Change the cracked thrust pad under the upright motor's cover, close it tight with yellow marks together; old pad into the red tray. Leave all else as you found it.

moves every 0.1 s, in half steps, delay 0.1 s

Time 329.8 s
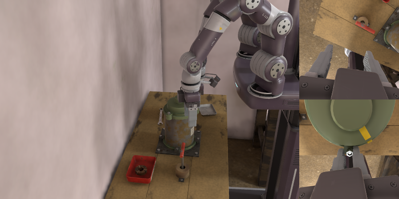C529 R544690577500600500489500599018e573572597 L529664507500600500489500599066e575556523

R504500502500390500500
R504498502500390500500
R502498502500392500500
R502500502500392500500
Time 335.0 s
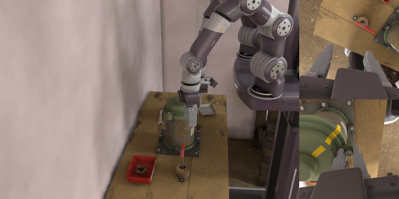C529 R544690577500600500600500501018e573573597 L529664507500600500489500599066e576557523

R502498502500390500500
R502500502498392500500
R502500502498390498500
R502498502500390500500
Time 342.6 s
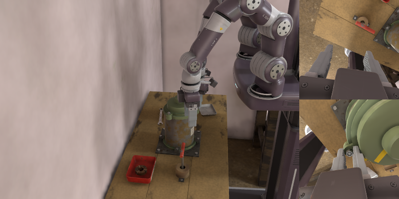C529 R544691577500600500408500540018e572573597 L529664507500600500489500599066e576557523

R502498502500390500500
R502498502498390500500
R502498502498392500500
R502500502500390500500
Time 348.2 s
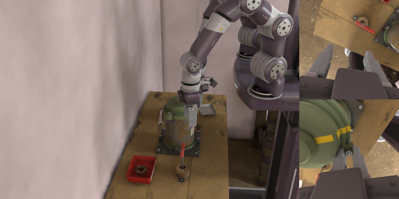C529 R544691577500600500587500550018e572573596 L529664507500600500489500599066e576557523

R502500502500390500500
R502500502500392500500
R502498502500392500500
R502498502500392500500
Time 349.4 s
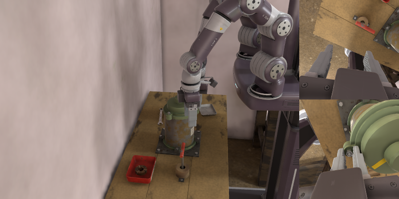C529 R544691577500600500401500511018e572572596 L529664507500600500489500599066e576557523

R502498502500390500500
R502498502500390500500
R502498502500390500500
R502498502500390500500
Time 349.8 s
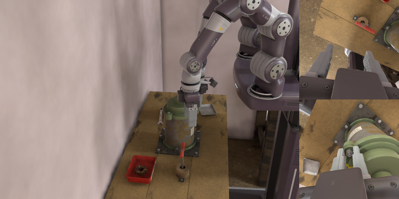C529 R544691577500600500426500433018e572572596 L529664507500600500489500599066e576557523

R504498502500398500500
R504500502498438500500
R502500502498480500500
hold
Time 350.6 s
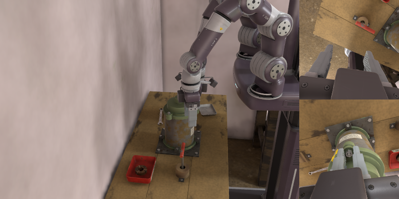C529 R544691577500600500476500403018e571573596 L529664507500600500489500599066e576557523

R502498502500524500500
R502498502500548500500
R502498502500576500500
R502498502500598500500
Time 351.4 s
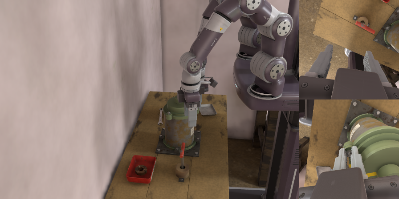C529 R544691577500600500403500475013e571573596 L529664507500600500489500599066e576557523

R504498504500610500500
R504498504500608500500
R504498504500610500500
R504498502500610500500
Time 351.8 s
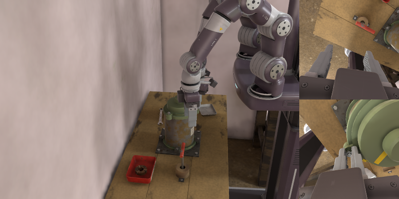C529 R544691577500600500417500555012e571572596 L529664507500600500489500599066e576557523

R504498502500608500500
R504498502500608500500
R504498502502610500500
R504498502502610500500
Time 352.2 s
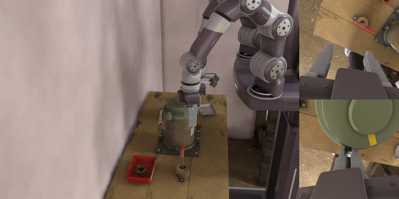C529 R543691577500600500486500599012e571572596 L529664507500600500489500599066e576557523

R504498502500608500500
R504498502498610500500
R504498502500610500500
R504498502500608500500
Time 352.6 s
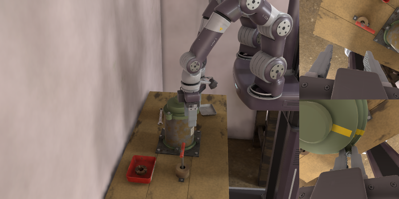C529 R543691577500600500564500577012e571572596 L529664507500600500489500599066e576557523

R504498502500608500500
R504498502500608500500
R504498502500608500500
R504498502500610500500
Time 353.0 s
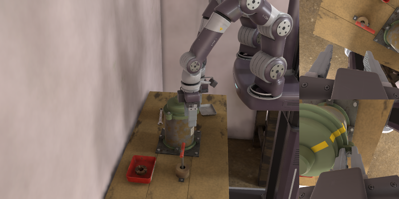C529 R544691577500600500600500504012e571573596 L529664507500600500489500599066e576557523

R504498502500610500500
R504498502500600500500
R504498502500562500500
R504498502500522500500
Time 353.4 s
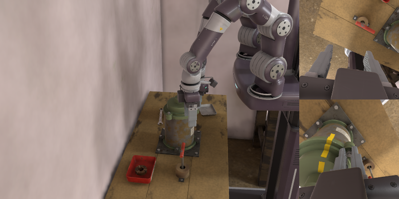C529 R544691577500600500575500434012e571572596 L529664507500600500489500599066e576557523

hold
hold
R504498502500498500510 L502498502500500500472
R504498502500498500506
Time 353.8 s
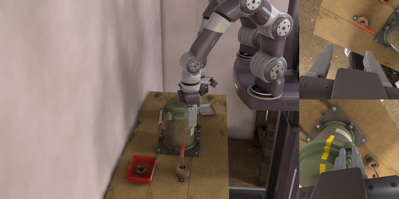C529 R544691577500600500572500430012e571572596 L529664507500600500489500599066e576557523

hold
hold
R500494502 L502502504500496500500
R500472502 L499526514500474500500
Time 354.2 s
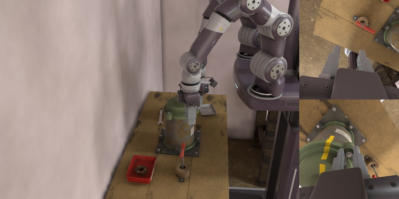C529 R544691577500600500572500431018e571572596 L529664507500600500489500599038e576557523

R501450508500494500500 L494552527500448500500
R503448534500474500500 L491572537498430500500
R503456562500452500500 L489582541498420500500
R503462582500434500500 L488584543500416502500
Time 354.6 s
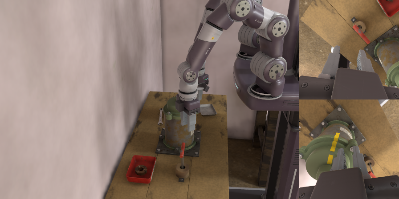C529 R544681582500600500581500442018e575566601 L527677513501600500449501586038e568562523

R504468594500426500500 L490584543500418502500
R506470596502422500500 L491578539498424502500
R506468596502420500500 L493566533498432502500
R504468598502420500500 L494552525500446504500
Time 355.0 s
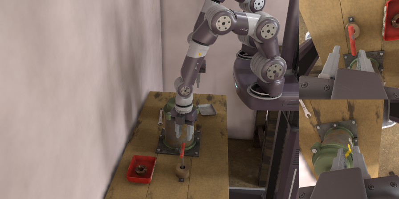C529 R544674602499600499600501494018e580559613 L524695521501600500409501542038e556574526

R505470600502420500500 L496538518500462504500
R505470600502420500500 L499518510500480502500
R502472598502420500500
R502478598502420500500
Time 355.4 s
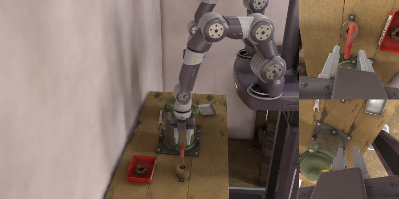C529 R545668624499600499585501552018e586554625 L523702525500600500402500519038e551581528

R504482598504422500500
R504488592504428500500
R503494580502436500500
R501498564502450500500
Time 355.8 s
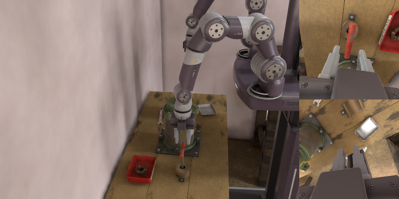C529 R545664645499600499544501590018e588553633 L523702525500600500402500520038e551581528

R502498546502464500500
R502498524502482500500
R503500508502494500500
hold
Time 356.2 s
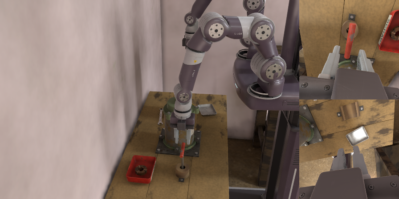C529 R545664653500600499524501597018e587554637 L523702525500600500402500520038e551581528

R502500500502500500500
R502498500
hold
hold
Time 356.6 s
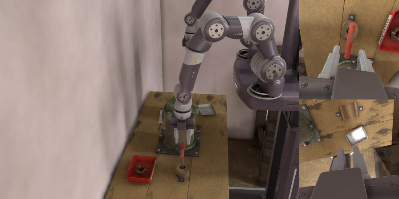C529 R545664653500600500523500597018e587554637 L523702525500600500402500520038e551581528

hold
L502500502
R502498498
hold
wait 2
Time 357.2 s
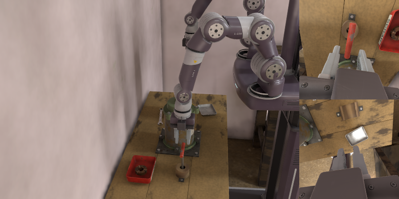C529 R545664653500600500523500597018e587554637 L523703525500600500402500520038e551581528

L500512496
L499528490500498500500
L499534490
L499534494
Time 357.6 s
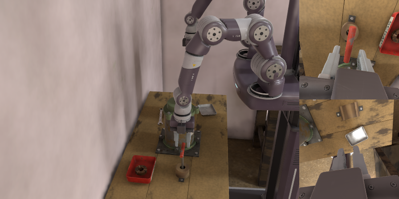C529 R545664653500600500523500597018e587554637 L523707524500600500402500519038e549584527

L502538496
L502540498
L502540500
L502540500
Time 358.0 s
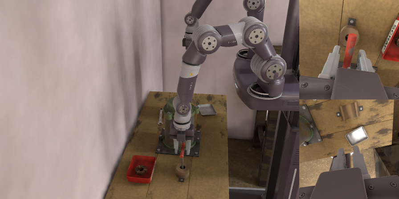C529 R545664653500600500523500597018e588554637 L523716523501600500402500519038e545591526

L502536500
L502528500
R502500500 L502516500
hold
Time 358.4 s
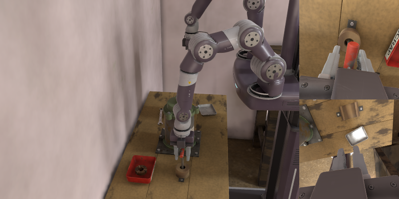C529 R545664653500600500523500597018e588554637 L523724523500600500402500519038e542599526

hold
hold
L502498500500500500462
hold
hold
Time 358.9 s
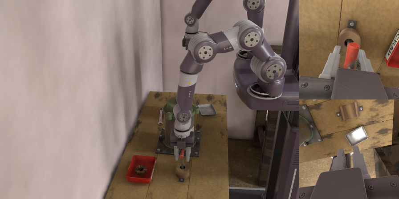C529 R545664653500600500523500597018e587554637 L523724523500600500402500519022e542599526

R502498500
L502484500
L502460500
L500442504500498500500
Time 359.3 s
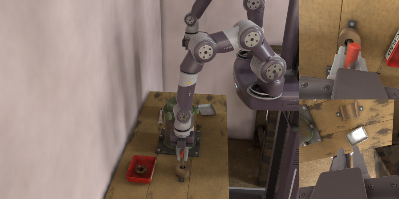C529 R545664653500600500523500597018e587554637 L523723523500600500402500519019e543598526

L501436508500494500500
L498430518500486500500
L493426533500476500500
L490422545500468500500
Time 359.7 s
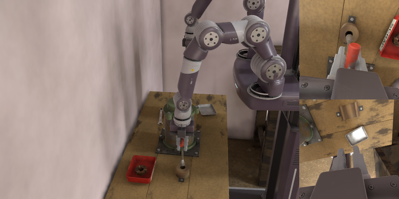C529 R545664653500600500523500597018e587554637 L523709525500600500401500513019e548586528

L488420551500464498500
L487418553500464498500
L487416553500464500500
L489416553502462500500
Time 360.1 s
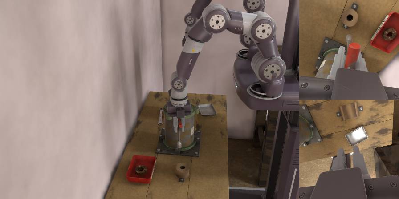C529 R545664653500600500523500597018e587554637 L520691536500600499401500488019e555574535

L489418553502462500500
L487422555500462500500
L485424561500460500500
L485434563500462500500
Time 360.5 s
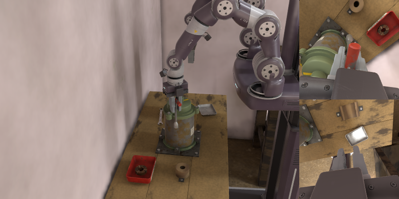C529 R545664653500600500523500597018e587554637 L517674548500600500408499460019e563564540

L485450563500464500500
L487468555502472500500
L488486545502480500500
L493494531502486500500
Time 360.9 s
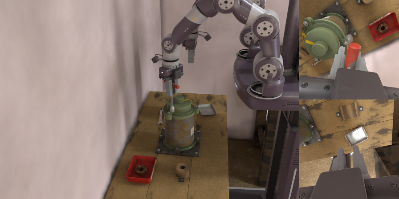C529 R545664653500600500523500597018e587554637 L514663561500600500422500438019e565562545

hold
hold
hold
hold
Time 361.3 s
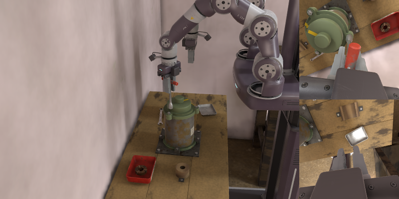C529 R545664653500600500523500597018e587554637 L512662565500600500426501433019e564562547

L496510502
L491520507
L491520507498500502500
L496518504
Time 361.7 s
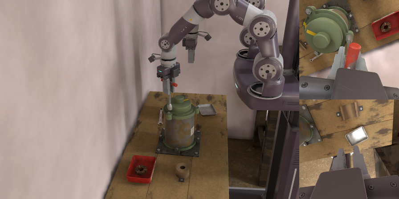C529 R545664653500600500523500597018e587554637 L511665566501600500426501433019e562564548

L500516500
L502514498
L502514498
L502514500
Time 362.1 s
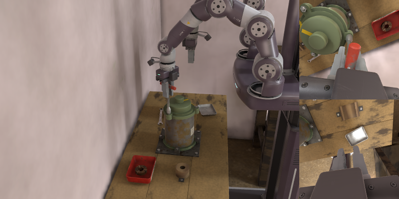C529 R545664653500600500523500597018e587554637 L510669567500600500426499433019e560566549

hold
hold
hold
L504496496
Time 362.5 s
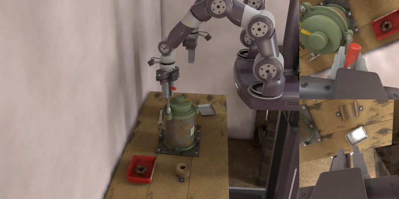C529 R545664653500600500523500597018e587554637 L510669567499600500426499433019e560566549

L505478494
L507462491
L513462491
L509476493
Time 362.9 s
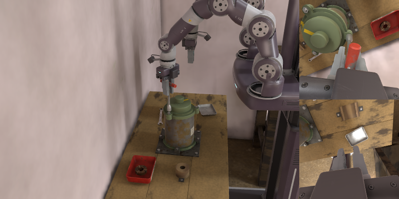C529 R545664653500600500523500597018e587554637 L511664566499600500426499433019e562564548

hold
hold
hold
L498508504
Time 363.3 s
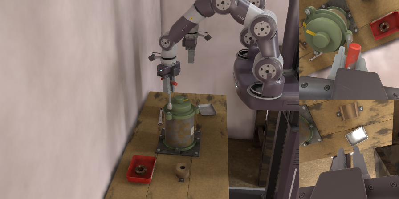C529 R545664653500600500523500597018e587554637 L512662565500600500426500433019e564563547

L497518510
L497520510
L497518506
L498516500
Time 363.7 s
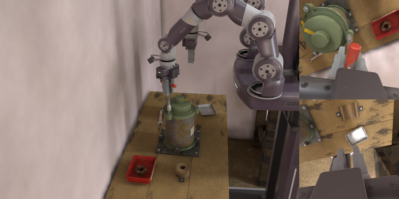C529 R545664653500600500523500597018e587554637 L511666567500600499426500433019e562565549

L500514498
L504514498
L504514500
hold
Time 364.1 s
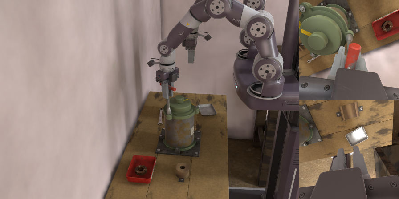C529 R545664653500600500523500597018e587554637 L510670567500600500426499433019e560567549

hold
L502500498502546500500
L502500498502592498500
L502500498500604498500
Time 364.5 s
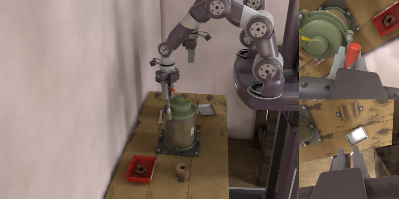C529 R545664653500600500523500597018e587554637 L510671567500600500412500453019e560567550

L504500498500606500500
L504500498500604500500
L502500498500606500500
L502500498500606500500
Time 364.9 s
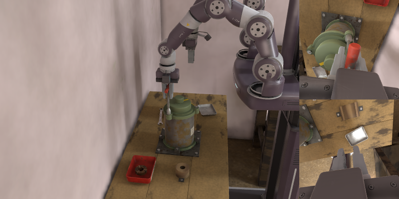C529 R545664653500600500523500597018e587554637 L510671567500600500405500531019e560567549

L502500496500606500500
L502500496500606500500
L502500498500606500500
L502500498498600500500
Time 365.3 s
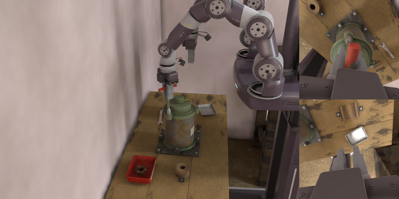C529 R545664653500600500523500597018e587554637 L510671567500600501457499590019e559567549

L502500498498592500500
L502500498500584500500
L502500498500576500500
L504500498500568500500
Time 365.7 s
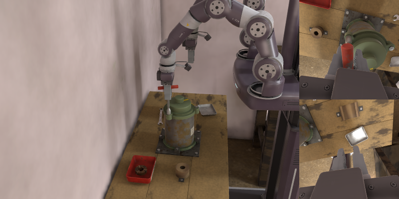C529 R545664653500600500523500597018e587554637 L510671567500600500520500598025e559567549

L504500498500560500500
L502500498500550500500
L502500498500542500500
L502500498500526500500
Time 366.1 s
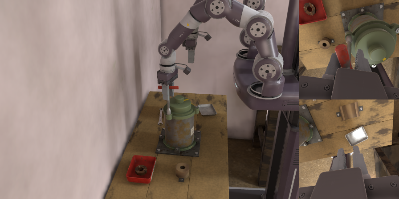C529 R545664653500600500523500597018e587554637 L511671567500600500555500583030e559567549

hold
L502500500500508500500
hold
hold
L502500500500520500500
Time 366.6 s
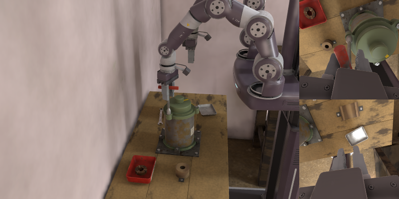C529 R545664653500600500523500597018e587554637 L511671566500600500560500580031e559567549

L502500500500532500500
L502500500500534500500
L502500500500530500500
L502500500500520500500
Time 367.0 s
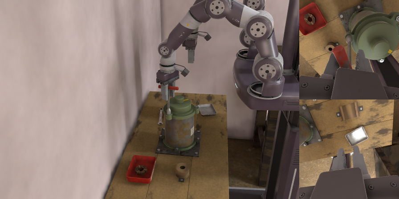C529 R545664653500600500523500597018e587554637 L511671567500600500573500569033e559567549

L502500500500512500500
hold
hold
L502500500500478500500
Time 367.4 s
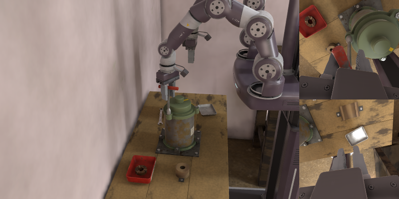C529 R545664653500600500523500597018e587554637 L511671567500600500575500566034e559567549

L502500500500448500500
L502498500500442500500
L502498500500448500500
L502498500500456502500
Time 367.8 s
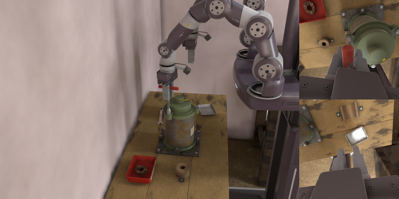C529 R545664653500600500523500597018e587554637 L511671567500600500546500589023e559567549

L502498500500466502500
L504498500500482500500
hold
hold
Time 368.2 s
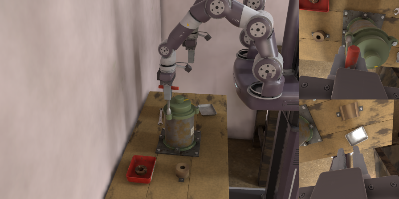C529 R545664653500600500523500597018e587554637 L511671567500600500526500597019e559567549

L502478498
L502458498
L502456500
L502466500
